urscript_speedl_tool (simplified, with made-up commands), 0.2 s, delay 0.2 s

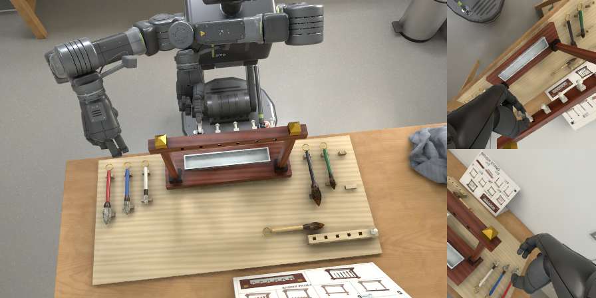R -270 766 371, 0 100 1, 28 1 -96, 40, tips 15 19 124, 24 75 125, 6 74 125, -10 40 66, -21 39 59. L -77 806 446, 10 7 -99, 0 -100 -7, 3, tips 16 -33 124, 16 -55 126, 7 -45 63, -10 -43 56, -21 -40 52. Base. Camera 1090, -1 91 41, 100 2 0

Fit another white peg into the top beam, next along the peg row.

right: speedl(in_tool([0.000, 0.000, 0.000, 0.00, 0.00, 0.00]), a=5)
right: rq_move(148)
right: set_thumb([0.000, 0.000, 0.000])
right: set_index([0.000, 0.000, 0.000])
right: set_middle([0.000, 0.000, 0.000])
right: set_ring([0.000, 0.000, 0.000])
right: set_little([0.000, 0.000, 0.000])
left: speedl(in_tool([0.001, 0.002, 0.020, -0.02, -0.01, 0.00]), a=5)
left: rq_move(255)
left: set_thumb([0.000, 0.000, 0.000])
left: set_index([0.000, 0.000, 0.000])
left: set_middle([0.000, 0.000, 0.000])
left: set_ring([0.000, 0.000, 0.000])
left: set_little([0.000, 0.000, 0.000])
set_base([0.000, 0.000, 0.00])
